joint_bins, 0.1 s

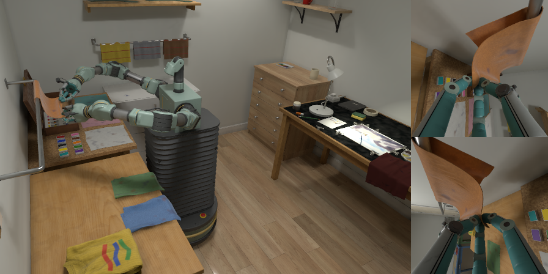R joints 114 42 -98 90 -78 31 1, 667 -91 1149, 63 71 -31, -35 -10 -93, 0, tips 0 -4 148, 9 6 148, -5 4 148. L joints 122 44 -112 90 -57 23 -11, 666 114 1150, 64 -71 -30, 34 -9 93, 0, tips 0 5 149, 10 -6 148, -4 -4 147. Torso joints 238. Base. Camera 671 1582 1822, -41 -76 -50, -89 45 4

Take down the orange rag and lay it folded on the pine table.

135 128 124 131 127 133 144 73 128 128 128 128 128 128 128 128 128 135 129 123 132 131 129 142 73 128 128 128 128 128 128 128 128 128 128 128 128 128
